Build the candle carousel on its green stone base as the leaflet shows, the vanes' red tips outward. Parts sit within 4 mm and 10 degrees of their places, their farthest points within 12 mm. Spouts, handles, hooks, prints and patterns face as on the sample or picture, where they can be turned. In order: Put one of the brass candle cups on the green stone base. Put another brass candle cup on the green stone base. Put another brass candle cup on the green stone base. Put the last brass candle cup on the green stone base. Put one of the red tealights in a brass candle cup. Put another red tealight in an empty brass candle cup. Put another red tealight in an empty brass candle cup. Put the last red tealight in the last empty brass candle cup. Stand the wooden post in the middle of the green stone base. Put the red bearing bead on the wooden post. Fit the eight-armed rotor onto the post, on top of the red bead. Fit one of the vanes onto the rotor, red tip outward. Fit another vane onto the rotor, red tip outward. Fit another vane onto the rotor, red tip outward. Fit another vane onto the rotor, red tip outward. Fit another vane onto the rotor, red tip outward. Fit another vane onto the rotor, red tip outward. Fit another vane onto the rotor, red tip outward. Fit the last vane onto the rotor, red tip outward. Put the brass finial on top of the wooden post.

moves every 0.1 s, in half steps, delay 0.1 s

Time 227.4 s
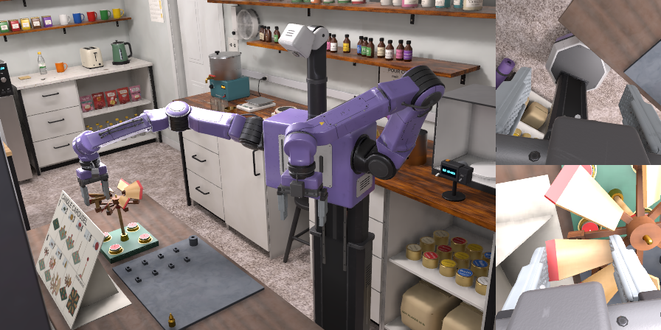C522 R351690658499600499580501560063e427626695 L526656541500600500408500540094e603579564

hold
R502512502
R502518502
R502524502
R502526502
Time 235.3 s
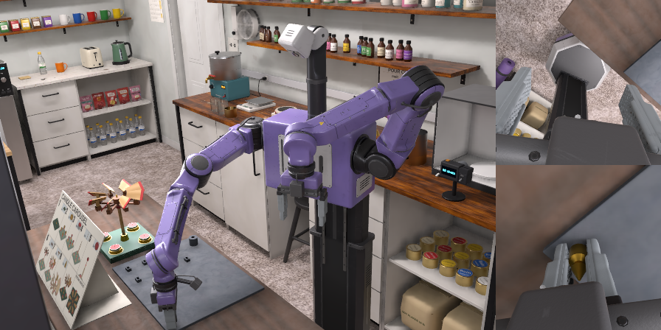C522 R429740548500600500490500599019e449650622 L526656541500600500408500540094e603579564

R484436529
R473422554
R459418579
R451422598e429424598
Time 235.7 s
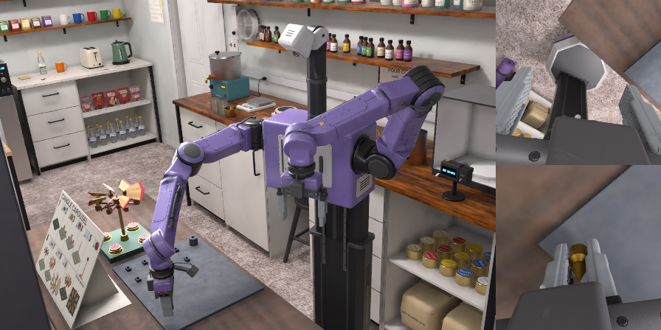C522 R426730553500600499489501599019e442642627 L526656540500600500408500540094e603579564

R445432609e435436609
R442438613e445444609
R442440613e455452611
R442440615e463460613
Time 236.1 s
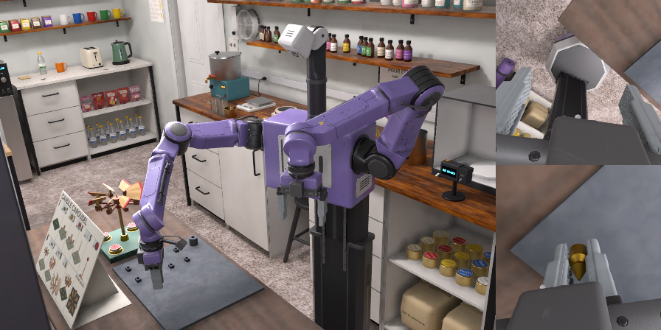C522 R416717573500600499490501599019e430627648 L525656541500600500408500540094e603579564

R442442615e470468616
R442442615e478474616
R440442614e487480616
R440442614e492490611
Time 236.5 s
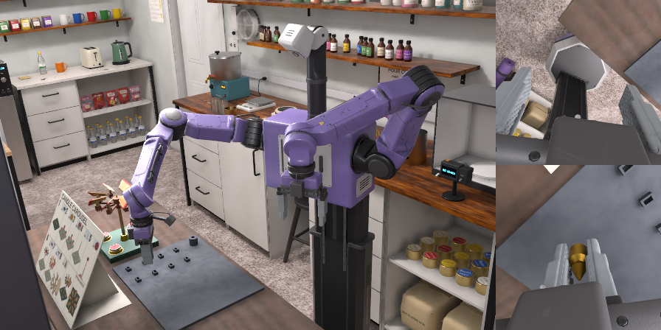C522 R406707591500600499490501599019e425623668 L526656541500600500408500540094e603579564

R440442614e499496614
R442442615e504502609
R442442615e509510606
R442442615e513518598
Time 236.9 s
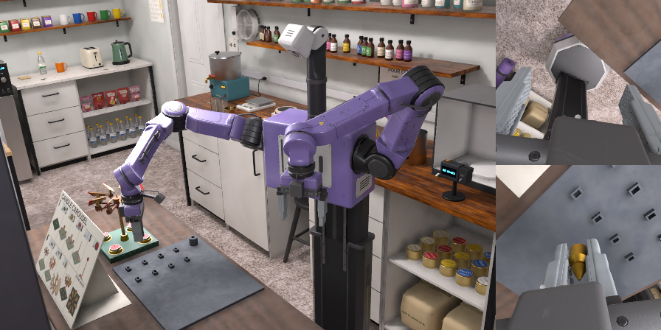C522 R396697610500600499490501599019e426623687 L526656541500600500408500540094e603579564

R440444614e516524593
R440444616e517532585
R440442616
R440442616
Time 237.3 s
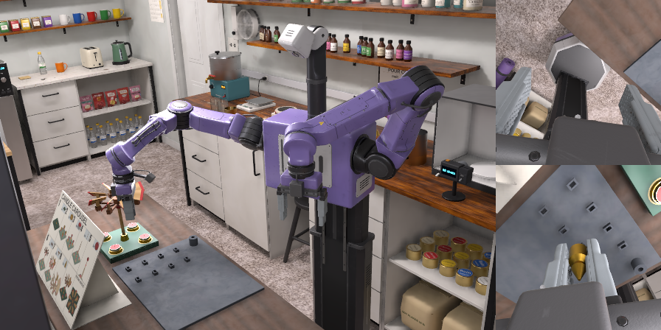C522 R387688629500600499490501599019e429627702 L526656541500600500408500540094e603579564

R440442614
R440444614
R440450612
R442458613
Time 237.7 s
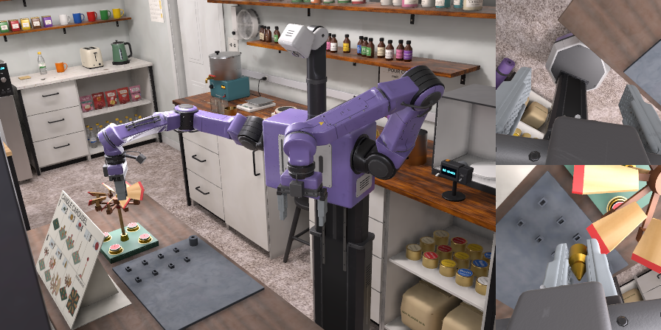C522 R377678648500600499489501599019e432633711 L526656541500600500408500540094e603579564

R446474607
R449492602
R459522583
R469546561
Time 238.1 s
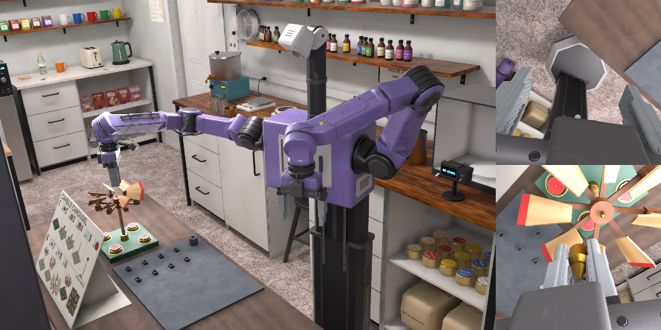C522 R369676664500600499489501599019e434638715 L526656541500600500408500540094e603579564

R481554535
R491546516
R497528505
hold
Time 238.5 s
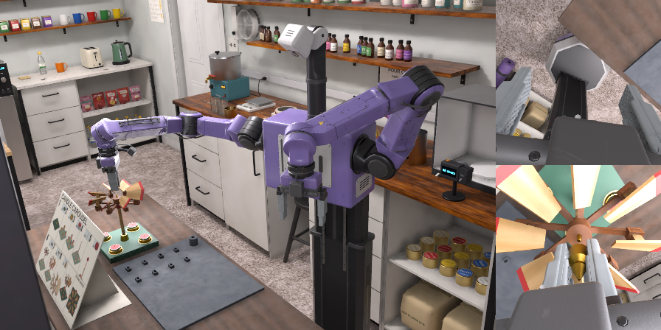C522 R366684669500600500490500599019e434641716 L525656541500600500408500540094e603579564

hold
hold
R500510500
R500520500
R500524500
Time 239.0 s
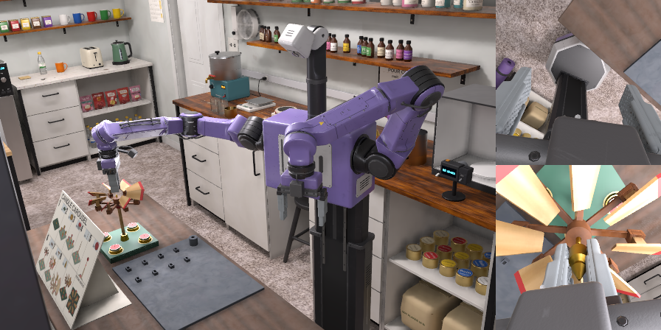C522 R366685669500600500490500599019e435641716 L526656541500600500408500540094e603579564

R502522500
R502520498
R502520500
R500514500
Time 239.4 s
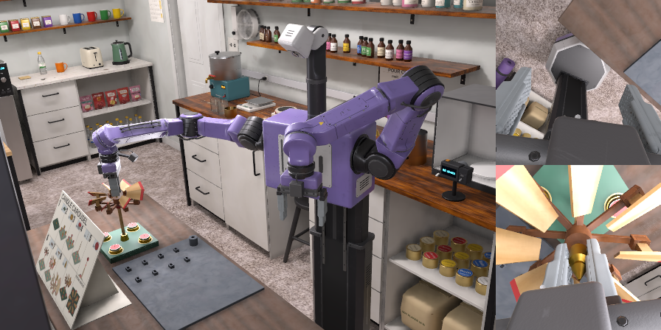C522 R366689669500600500490500599019e435642717 L526656541500600500408500540094e603579564

hold
hold
hold
R500510500
R500516500
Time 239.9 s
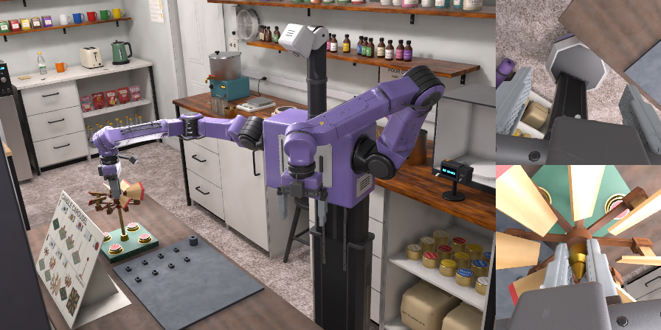C522 R366690669500600500490500599019e435642717 L526656541500600500408500540094e603579564

R500516500
hold
R500504500500500500500
R500498500
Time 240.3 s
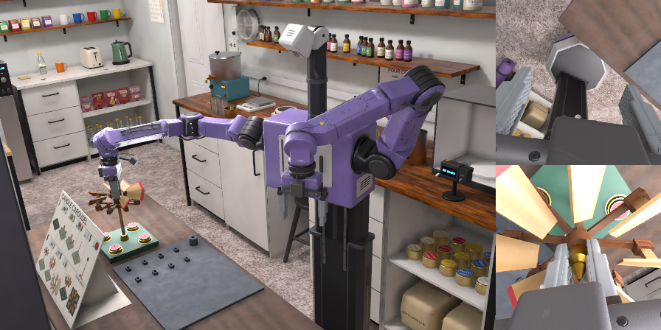C522 R366691669500600500490500599019e435642717 L526656541500600500408500540094e603579564

hold
R500496500
hold
R502496500502500502500
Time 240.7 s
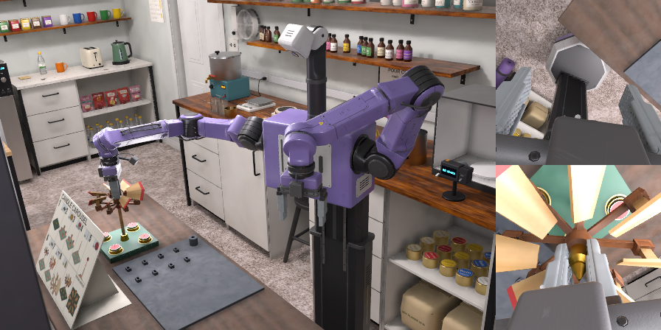C522 R366691669500600500490500599019e435642717 L525656541500600500408500540094e603579564

hold
hold
R502496500500500500500
R502498500500500500525
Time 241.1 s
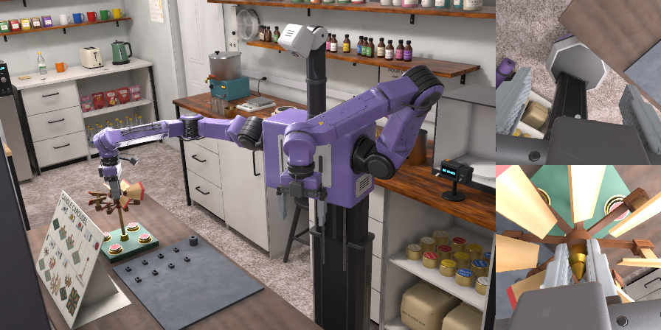C522 R366691669499600500490500599019e435643717 L525656541500600500408500540094e603579564

hold
hold
hold
R500500500
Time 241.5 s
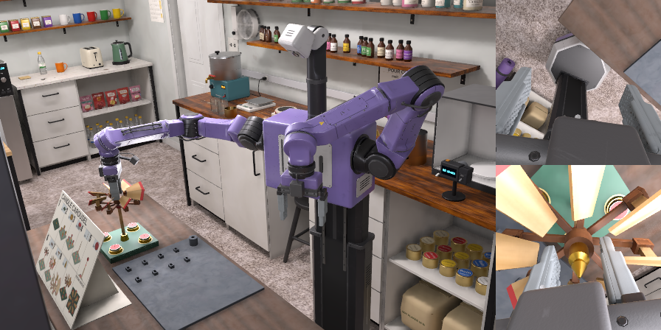C522 R366691669499600500490500599044e435643717 L526656541500600500408500540094e603579564

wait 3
R500484500
R500468500
R500446500
R500432498
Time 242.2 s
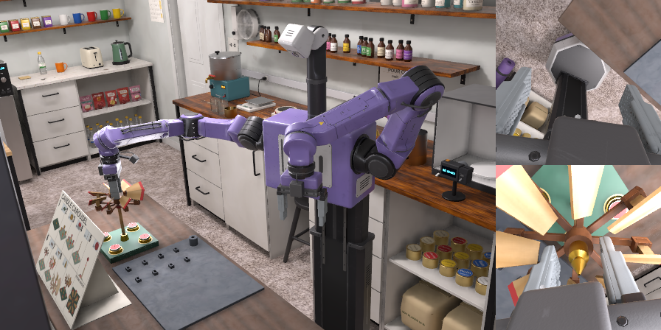C522 R366688669499600500490500599044e435642717 L526656541500600500408500540094e603579564

R500420498
R500414498
R500414500
R500420500
